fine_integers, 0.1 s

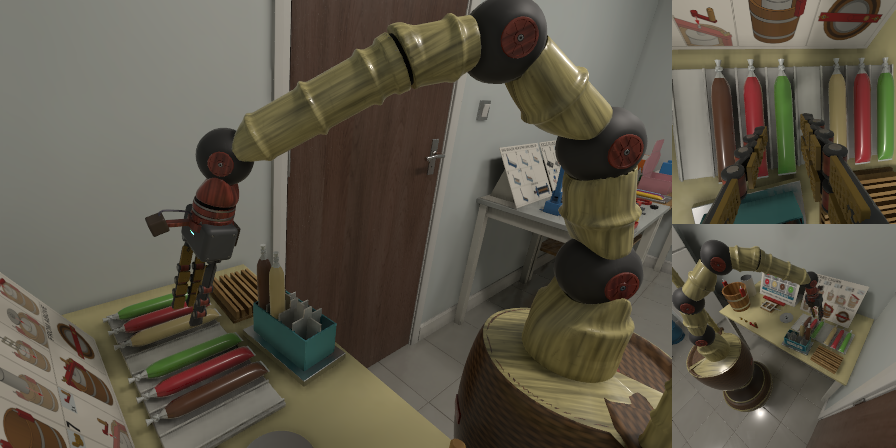R 717 161 149, 26 2 -97, 76 -63 19, 37. Base. Camera 392 662 540, 15 -92 -37, -98 -19 7
71734,16098,14881,27243,13113,3713,3739,0,0,0

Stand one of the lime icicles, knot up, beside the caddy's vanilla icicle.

73584,17958,10844,26265,12535,2303,3739,7,17,2
